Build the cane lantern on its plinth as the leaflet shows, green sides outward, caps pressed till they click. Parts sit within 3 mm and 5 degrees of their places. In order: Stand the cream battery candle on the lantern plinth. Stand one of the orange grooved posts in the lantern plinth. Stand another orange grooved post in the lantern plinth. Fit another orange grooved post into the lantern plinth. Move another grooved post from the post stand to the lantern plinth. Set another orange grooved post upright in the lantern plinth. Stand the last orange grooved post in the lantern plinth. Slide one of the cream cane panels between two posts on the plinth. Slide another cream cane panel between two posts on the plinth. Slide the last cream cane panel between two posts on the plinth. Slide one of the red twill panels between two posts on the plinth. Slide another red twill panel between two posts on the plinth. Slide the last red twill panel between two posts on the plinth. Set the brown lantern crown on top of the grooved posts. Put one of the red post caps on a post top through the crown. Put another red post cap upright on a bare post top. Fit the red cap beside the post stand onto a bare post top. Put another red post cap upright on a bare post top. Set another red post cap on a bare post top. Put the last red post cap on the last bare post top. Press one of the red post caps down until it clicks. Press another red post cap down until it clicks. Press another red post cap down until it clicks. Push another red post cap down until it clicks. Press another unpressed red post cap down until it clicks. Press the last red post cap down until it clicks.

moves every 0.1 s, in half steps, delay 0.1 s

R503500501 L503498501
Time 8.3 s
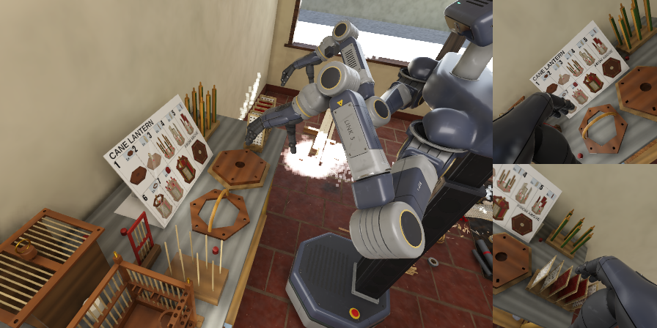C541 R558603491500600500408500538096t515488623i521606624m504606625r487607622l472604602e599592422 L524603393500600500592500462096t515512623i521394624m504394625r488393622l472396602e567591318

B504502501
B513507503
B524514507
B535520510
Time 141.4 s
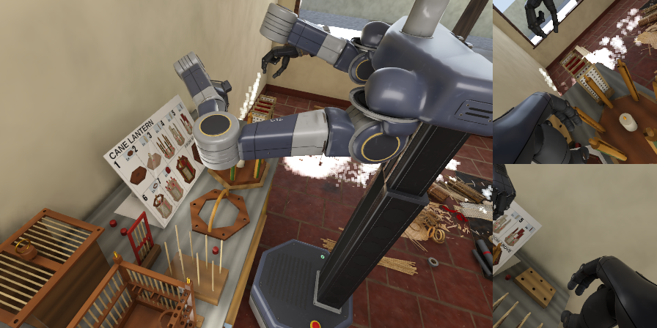C541 R532602518464593505407464511030t515524624i524570625m506569625r490540566l479539560e527545465 L483620453503600503453504412031t515476624i524430626m506430625r490460566l479461559e491578357

R501462497e499464498 L502462499e499462503
R503450497e498454496 L504450498e499452503
R504448498e500454496 L504448498e499454503
R504450498e500456496 L501450497e499458503
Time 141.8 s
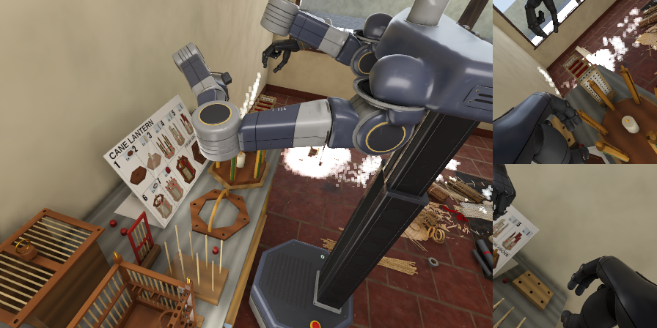C541 R532595518464593505407464510030t515524624i524570625m506569625r490540566l479539560e527538465 L483612453503600503453504412031t515476624i524430626m506430625r490460566l479461559e491571357

R502460499e499462498 L502460499e500462504
R501476497e498470501 L502476499e501470502
hold
hold
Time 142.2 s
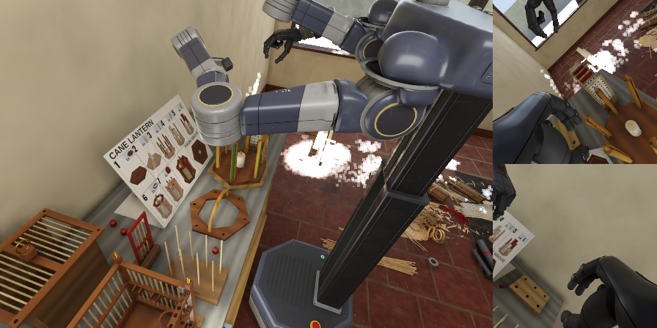C541 R532586518464593505407464510030t515524624i524570625m506569625r490540566l479539560e527530465 L483604453503600503453504412031t515476624i524430626m506430625r490460566l479461559e491562357

R502498499
hold
hold
R504498498 B499498500
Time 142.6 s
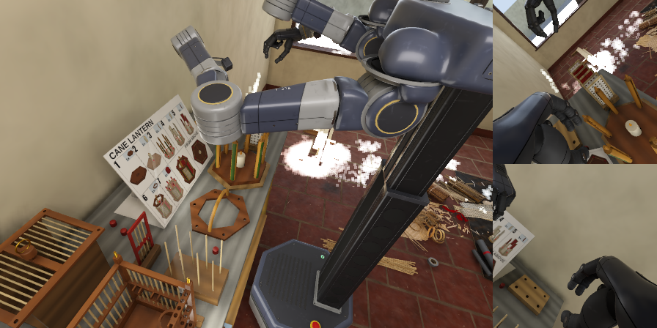C541 R532586518464593505407464511030t515524624i524570625m506569625r490540566l479539560e527529465 L483604453503600503453504412031t515476624i524430626m506430625r490460566l479461559e491562357

B496490500
B492479501
B488467501
B485457501
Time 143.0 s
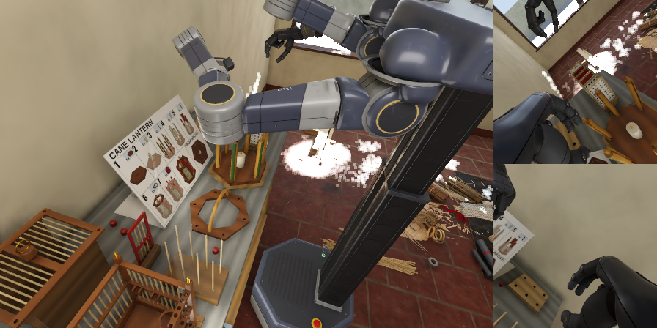C541 R534586520464593505407464510030t515524624i524570625m506569625r490540566l479539560e530529469 L485604455503600504453505412031t515476624i524430626m506430625r490460566l479461559e494562360

B482449501
B480444501
B478442501
B478442501
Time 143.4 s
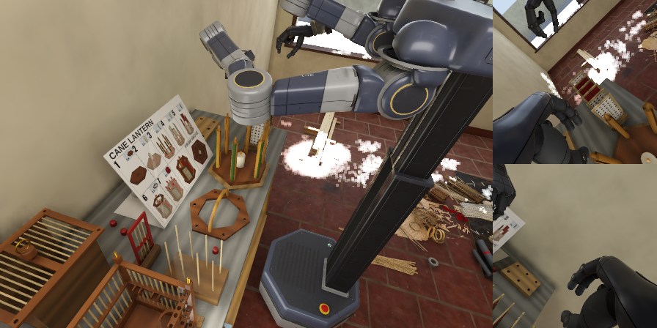C541 R551586543464593504407464510030t515524624i524570625m506569625r490540566l479539560e548529492 L502604477503600503453504412031t515476624i524430626m506430625r490460566l479461559e512562383

B479444501
B481448501
B484455501
B487464500
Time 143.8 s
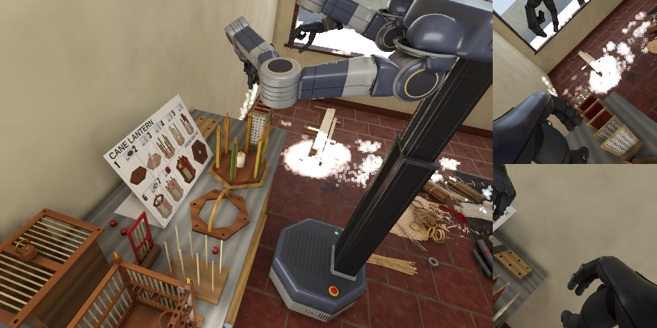C541 R565586560464593504407464510030t515524624i524570625m506569625r490540566l479539560e560529507 L516604494503600503454504411031t515476624i524430626m506430625r490460566l479461559e525562398

B491475501
B496484505
hold
hold
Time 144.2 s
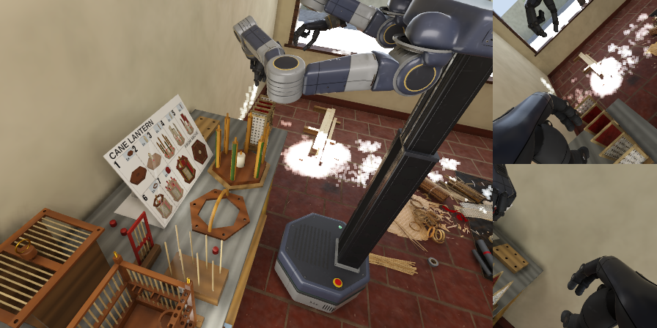C541 R569585567464593505407464509030t515524624i524570625m506569625r490540566l479539560e567529520 L521604501504600504454505411031t515476624i524430626m506430625r490460566l479461559e532561407

hold
hold
hold
hold
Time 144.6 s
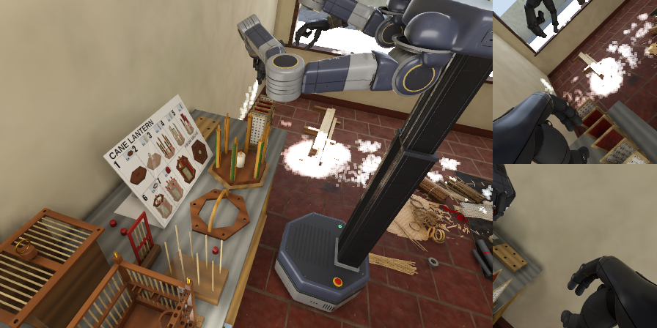C541 R572586570464593504408463510030t515524624i524570625m506569625r490540566l479539560e568530523 L524604504503600504454504411031t515476624i524430626m506430625r490460566l479461559e532561408

L501502497500500500500
hold
hold
hold
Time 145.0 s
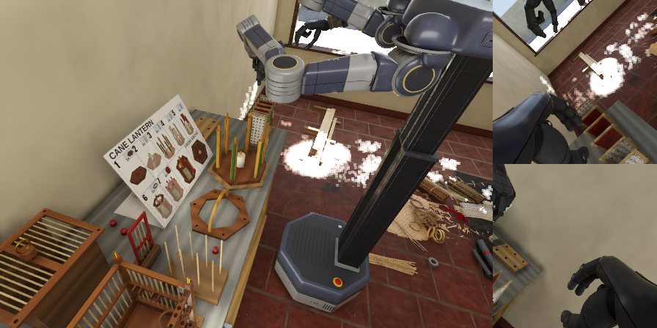C541 R572585569464593505407463510030t515524624i524570625m506569625r490540566l479539560e568530522 L523604502503600504454505411031t515476624i524430626m506430625r490460566l479461559e532561408

R505506502 L504502500
R501520502e491500449
R497544503e492502456
R493564503e493504462
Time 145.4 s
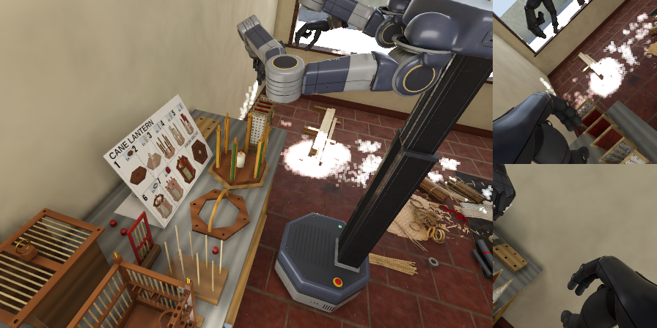C541 R572587569464593504407463510030t515524624i524570625m506569625r490540566l479539560e568530522 L524604503503600504454505412031t515476624i524430626m506430625r490460566l479461559e532561408

R494570501e491504463
R496560500501500497500e492502460
R500536500e492498456
Re495492457
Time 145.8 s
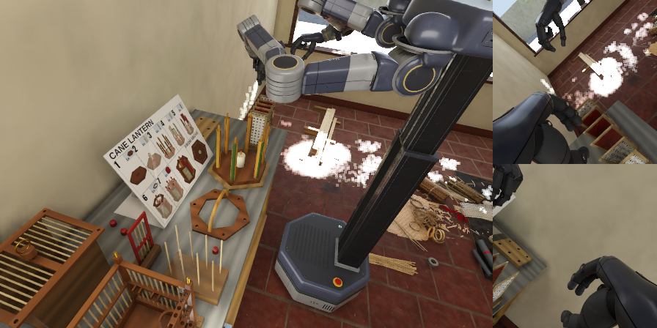C541 R569601568464593505407464510030t515524624i524570625m506569625r490540566l479539560e568533524 L524604503503600504454505411031t515476624i524430626m506430625r490460566l479461559e532561408

hold
hold
hold
hold
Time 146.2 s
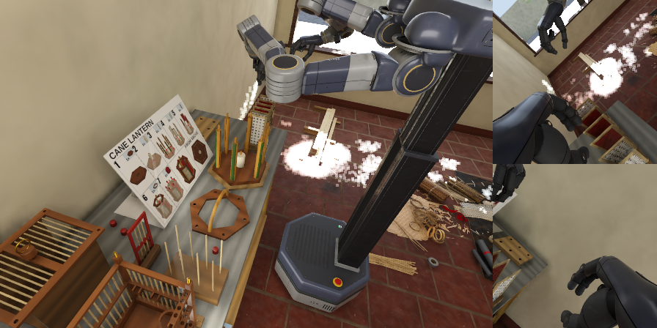C541 R569601568465593505407464510030t515524624i524570625m506569625r490540566l479539560e568533524 L524604502503600504454505411031t515476624i524430626m506430625r490460566l479461559e532561408

hold
R504504505
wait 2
R493512483499492498500t500502500i500498500m500498500 L502498475502494499500
R478520459499484498500t500505500i500496500m500495500 L498496444502488499500
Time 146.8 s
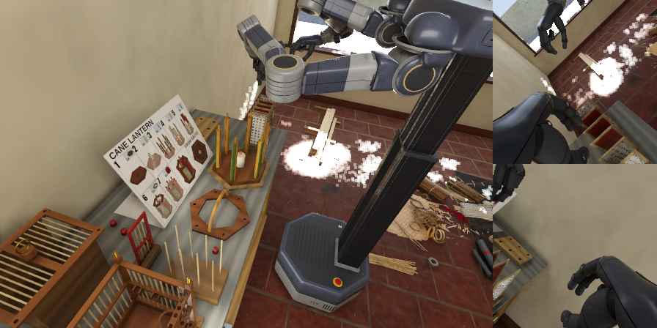C541 R568602567465594504407465508030t515525624i524569625m506569625r490540566l479539560e567533523 L523604501503600504455505411031t515476624i524430626m506430625r490460566l479461559e532561405

R463524433500476496500i500496500e490492394 L494494414504480498500e515518402
R451530416501468491500t500504500i500495500m500495500e494488379 L492492390506474498500e527520380
R444532409502456488500t500504500i500496500m500496500e501496374 L491492378507464497500e547526365
R444534409503446486500t500502500i500499500m500499500e506504380 L493490375507456497500e566528363
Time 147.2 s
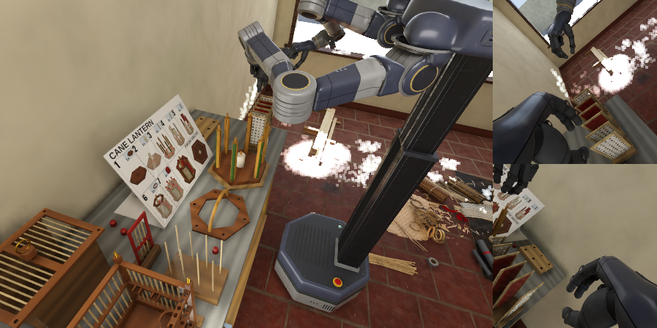C541 R557608549471596496406471484018t515530624i524563625m506563625r490540566l479539560e566534506 L521602478503599510474510404031t515476624i524430626m506430625r490460566l479461559e539564379

R448532418505442485500t501506498i499498499m500497498r500500499l500500498e511510393 L493490377508446499500e586528366
R451530425505440485500t500501500i500499500m500499500r500500501l500500499e515512407 L493492381511440500500e604530377
R452530427507438486500t500504499i500497500m500497500r500500499e517516417 L495494385511438500500e616532394
R451530425509438485500t500507498i500496499m500496499r500500497l500501498e517520423 L494492388512438502500e623528411
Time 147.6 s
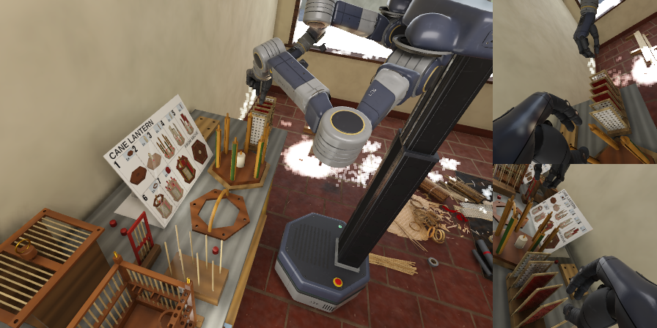C541 R545615530485598491420483443013t515534624i524562625m506561625r490540566l479539559e567537490 L519600451498598519517519403031t515476624i524430626m506430625r490460566l479461559e561568351

R449530420510440487500t500498500i500501500m500501500r500500501l500500501e521524426 L494492389512436503500e627526431
R445530412511442491500i500501501r500500502e521526432 L494492388510436504500e630528447
R445534406512446493500t500495502r500500502e522528439 L494492383509440507500e629528465
R446534408510454493500e520528450 L494494383508444508500e618526482
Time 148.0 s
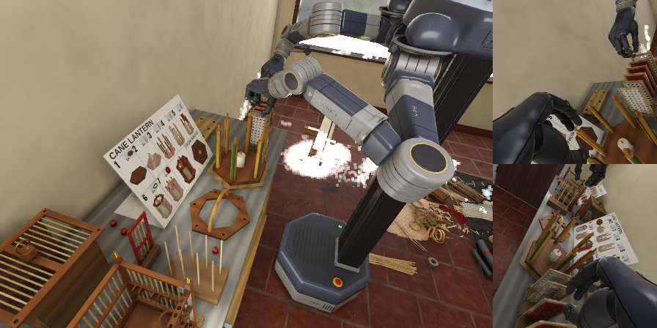C541 R535620513496600495448493415013t515533623i524562625m506561625r490540566l479539559e570541479 L516598429486596524554528420031t515476624i524430626m506430625r490460566l479461559e584571339

R462524436506472498500 L496496413506460504500e578520495
R481514467503488501500 L499498446503478501500
R491512484500494500500 L498500464501488502500
R490510487500494500500 L499498466499488503500
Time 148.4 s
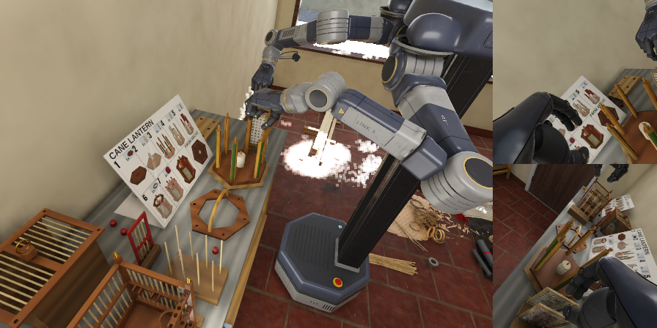C541 R527625500500600499465499406014t515532624i524561626m506561625r490540566l479539560e574545471 L515597411476594523572533439031t515476624i524430626m506430625r490460566l479461559e608575337

R491510484502494499500 L500498465499488503500
R492508482503494501500 L500498465501490502500e497572529
R496514484 L499500452502486504500e487640571
R498524490500498500500 L499508435503484503500e481652597
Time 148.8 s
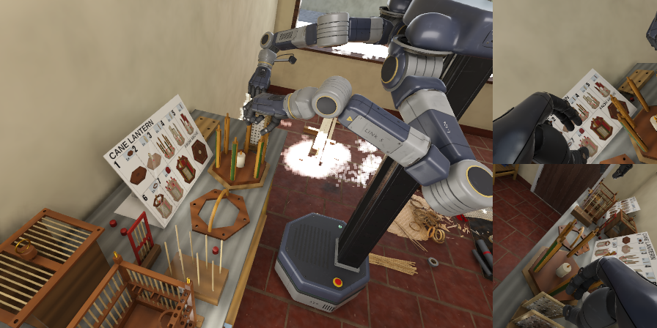C541 R524627496500600500469500405014t515532624i524561626m506561625r490540566l479539560e574546470 L513597401472594521576535446031t515476624i524430626m506430625r490460566l479461559e613591345

R499524498500498500500 L499518437503484501500e479610589
R502512504 L502526460500486500500e480566565
L505524481e481536538
L507514491e479516518
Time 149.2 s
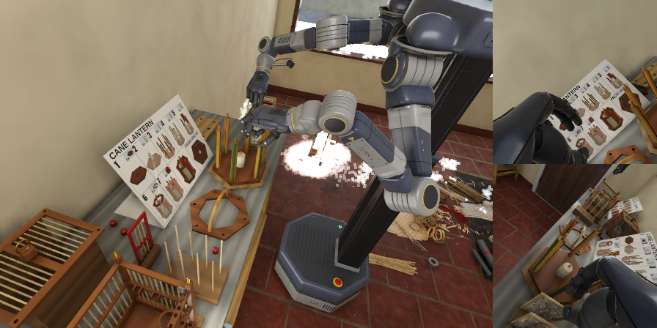C541 R523631495500600500470500405014t515532624i524561626m506561625r490540566l479539560e574548470 L512600393469593520580537453031t515476624i524430626m506430625r490460566l479461559e612608360

L508506492e479502502
L506502498500498500500e481496491
hold
hold
